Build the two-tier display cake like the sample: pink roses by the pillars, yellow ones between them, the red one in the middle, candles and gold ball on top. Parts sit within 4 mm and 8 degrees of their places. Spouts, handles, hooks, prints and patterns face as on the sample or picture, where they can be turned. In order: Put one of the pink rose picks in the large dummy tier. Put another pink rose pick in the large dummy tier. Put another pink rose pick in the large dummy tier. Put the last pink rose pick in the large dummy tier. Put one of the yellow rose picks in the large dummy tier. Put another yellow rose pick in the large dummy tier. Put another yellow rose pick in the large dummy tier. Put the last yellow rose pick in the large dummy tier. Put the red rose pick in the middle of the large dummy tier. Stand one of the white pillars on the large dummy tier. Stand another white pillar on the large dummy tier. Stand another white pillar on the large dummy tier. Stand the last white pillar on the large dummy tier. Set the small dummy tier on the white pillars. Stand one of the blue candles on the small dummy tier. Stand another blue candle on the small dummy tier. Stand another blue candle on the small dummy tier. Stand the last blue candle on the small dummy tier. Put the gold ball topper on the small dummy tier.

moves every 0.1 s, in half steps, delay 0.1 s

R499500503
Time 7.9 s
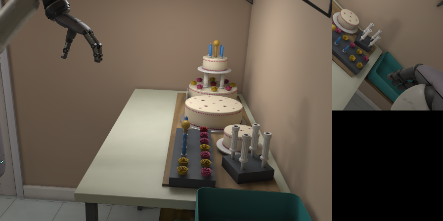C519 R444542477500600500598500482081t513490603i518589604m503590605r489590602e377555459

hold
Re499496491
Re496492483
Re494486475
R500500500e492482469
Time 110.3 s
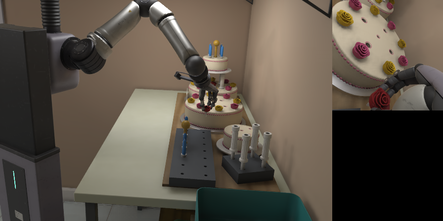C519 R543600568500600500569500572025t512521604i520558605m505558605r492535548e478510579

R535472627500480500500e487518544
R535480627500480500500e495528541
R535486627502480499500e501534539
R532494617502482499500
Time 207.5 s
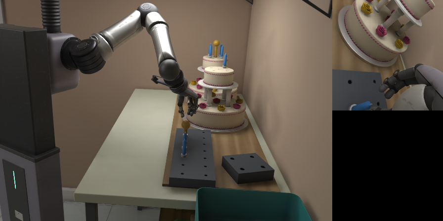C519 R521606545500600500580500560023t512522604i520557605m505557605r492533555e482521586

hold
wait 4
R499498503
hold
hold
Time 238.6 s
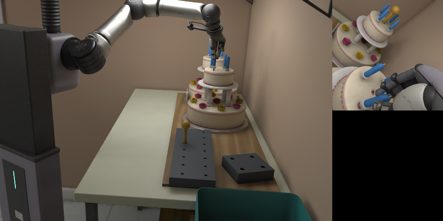C519 R551561599501600502551498586004t513531604i521548605m505547605r492536546e469515594

R498520501
hold
Ri497492497
hold
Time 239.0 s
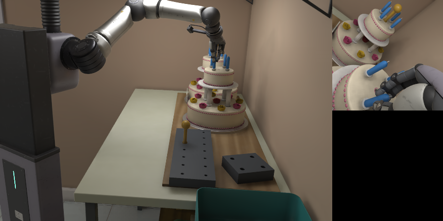C519 R550563600501600502551498586004t513531604i520548605m505547605r492536546e469516595

hold
R499506498t501506498i500496498m500498499
R499504498t501500500i501500500m501500500
R499502498t500498500i501501500m500501500
R497500499t500497500i500503500m500503500
R497496499t500496500i500504500m500504500
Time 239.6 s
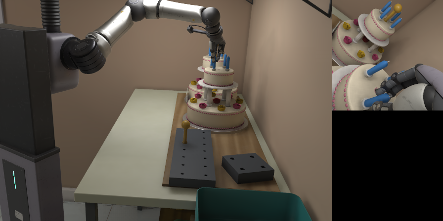C519 R551563600501600502551498586008t513529604i521549605m506549605r492536546e469516595

R497492499t500492500i500508500m500509500r500499502
R497476499t500494500i500508500r500499504
R497460499t500497500i499503500m500504500r500499504
R493434493t500491500i499508500m500509500r500499505
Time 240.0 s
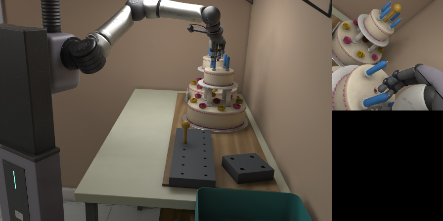C519 R551560599501600502551498586022t513523604i520557605m506557605r492535550e469515595

R487420480500504500500t500491500i500508500m500509500r500499504e490476485
R473442446500512500500i500507500r500499504e479474490
R459480413500520500500e473476498
R448520391500524500500e471480502
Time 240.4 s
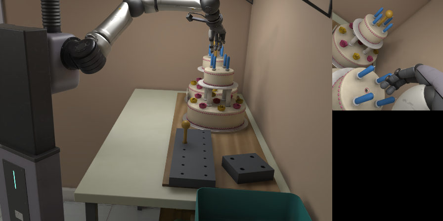C519 R548551593501600502556498583039t513514604i520565605m506566605r492534555e466511593

R446544385498524501500t500499500e478486502
R446558385498524501500e487490499
R447564387498524501500e497494495
R447568387498526501500e506496491
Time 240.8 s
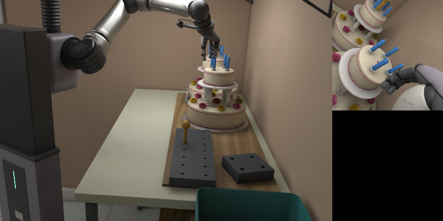C519 R539559574501600501567498575040t513513604i520565605m506566605r492534555e463508593

R448572388498526501500e515498486
R449574390498524501500e525498479
R449576393498524501500e532500472
R449578393498524501500e541502464
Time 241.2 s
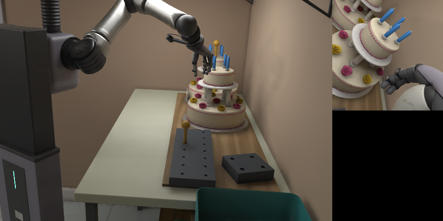C519 R531571556501600501576499565040t513513604i520565605m506566605r492534555e466508590

R451580396498524501500e549506457
R453584400498522501500e556510450
R456588407498520501500e560516445
R463590424498516501500e560522445
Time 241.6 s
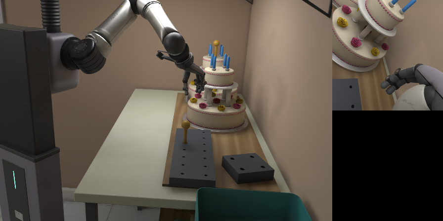C519 R523585539501600501584499554040t513513604i520565605m506566605r492534555e475509582

R472586444498512501500e554526451
R483572466498508501500
R489554483
R494532494
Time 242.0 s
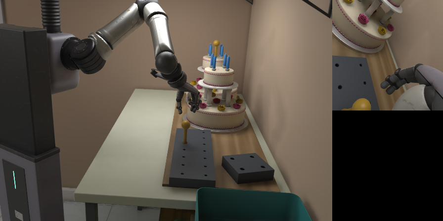C519 R520598531500600500587500549040t513513604i520565605m506566605r492534555e482513575

hold
R498504501
hold
hold
hold
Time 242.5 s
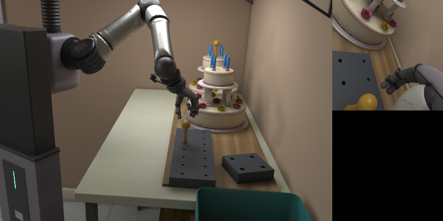C519 R520600531500600500587500549040t513513604i520565605m506566605r492534555e483514574

hold
hold
R499498503
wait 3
R498514501
R498530501
R497554499
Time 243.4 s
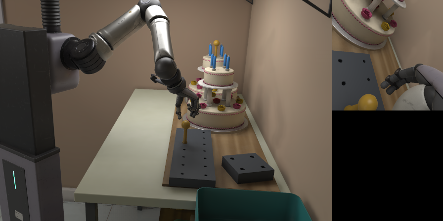C519 R520602531500600500587500549040t513513604i520565605m506566605r492534555e484514574

R497568499t500504500i500496500m500496500
R498564501t500505500i500495500
R498552501t500505500i500495500m500496500
R497532502t500504500i500495500m500496500
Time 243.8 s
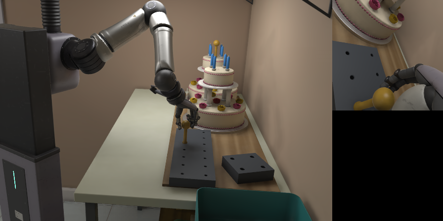C519 R520612531500600500587500549032t513517604i520561605m506562605r492534555e489518570

Rt500504500i500495500m500496500
Rt500504500i500495500m500496500
Rt500504500i500494500m500496500
Rt500504500i500494500m500496500
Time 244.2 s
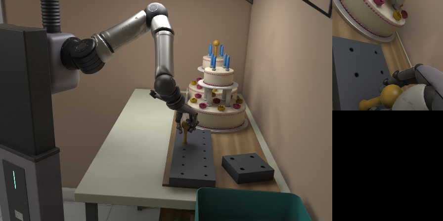C519 R520614531500600500587500549022t513522605i520554606m506557605r492534555e489519569

Rt500504500i500494500m500496500
Rt500504500i500494500m500496500
Rt500504500i500494500m500496500
Rt500505500i500494500m500496500
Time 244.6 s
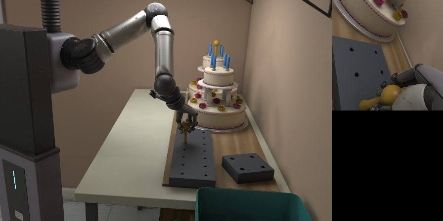C519 R520614531500600500587500549012t513526605i520548606m506552605r492534555e489519569

Rt499500500i500499499m500496500
Rm500495500
Rm500495500
Rt501503499i499499500m499500500
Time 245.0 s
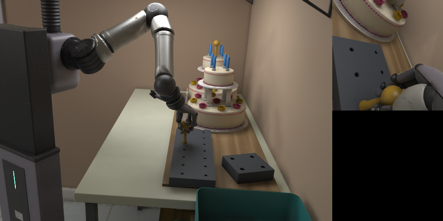C519 R520614531500600500587500549010t512525605i520547605m506548606r492534555e489519569

Rt501509498i499496499m499498499
Rt501513496i498494498m499496497r500500497
Rt501509498i499494498
R498492501t501509498i499493498m500495498
